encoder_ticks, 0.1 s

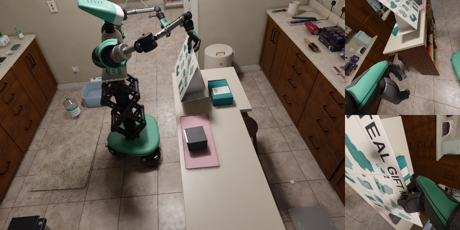R joints 123 33 -108 73 85 -103 17, 534 -273 1203, -44 -54 -72, 87 -5 -49, 0, tips 15 39 124, 21 51 126, 4 51 124, -13 50 121, -27 49 109. L joints 90 84 -83 101 117 -67 -49, 448 343 1063, 1 0 -100, -48 88 0, 31, tips 15 -24 124, 24 -70 126, 7 -70 126, -10 -40 66, -22 -39 59. Torso joints 316. Base. Camera 226 -1695 2007, 7 73 -68, 98 -17 -8
3444,2419,818,2884,3015,872,2242,0,15,39,124,21,51,126,4,51,124,-13,50,121,-27,49,109,3075,3000,1098,3192,3383,1281,1487,31,15,-24,124,24,-70,126,7,-70,126,-10,-40,66,-22,-39,59,316,0,0,2048

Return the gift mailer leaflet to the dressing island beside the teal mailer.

3403,2427,817,2919,3004,898,2290,0,17,75,105,18,25,113,4,47,122,-12,47,120,-26,48,109,3075,3000,1098,3193,3383,1281,1488,31,15,-24,124,24,-69,126,7,-70,126,-10,-40,65,-21,-40,59,316,0,0,2048
